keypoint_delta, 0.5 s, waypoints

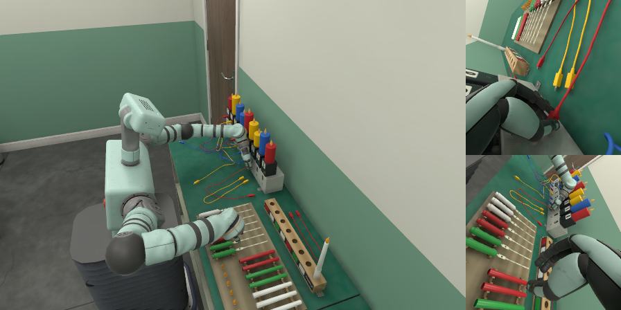R 23 838 647, 19 98 -3, 13 0 99, 21, tips 13 22 104, 20 56 105, 6 56 105. L 92 1029 1261, 29 96 6, -21 0 98, 7, tips 16 -28 104, 21 -49 106, 5 -48 105. Base. Camera 1076, 0 60 80, 100 0 0

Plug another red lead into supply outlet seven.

R499500500t500500500i500501500m500500500 L499500500498500512504500486t498506501i499492500m500493500 B500500500
